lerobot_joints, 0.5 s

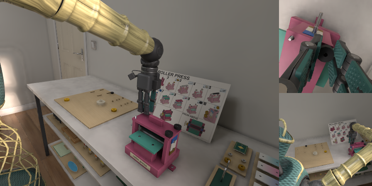R joints 120 43 47 87 -66 -72 -94, 839 -345 174, 0 0 -100, 81 58 0, 22. Torso joints 617. Base. Camera 634 -856 442, 30 89 -35, 95 -29 7
{"j1.pos": 119.9, "j2.pos": 43.0, "j3.pos": 47.4, "j4.pos": 86.5, "j5.pos": -66.3, "j6.pos": -71.5, "j7.pos": -93.9, "grip.pos": 20, "t1.pos": 617.1, "forward.pos": 0.0, "left.pos": 0.0, "turn_left.pos": 0.0}

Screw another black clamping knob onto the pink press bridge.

{"j1.pos": 121.1, "j2.pos": 42.0, "j3.pos": 44.9, "j4.pos": 86.4, "j5.pos": -64.6, "j6.pos": -70.1, "j7.pos": -72.5, "grip.pos": 8, "t1.pos": 616.5, "forward.pos": 0.1, "left.pos": 0.0, "turn_left.pos": 0.0}
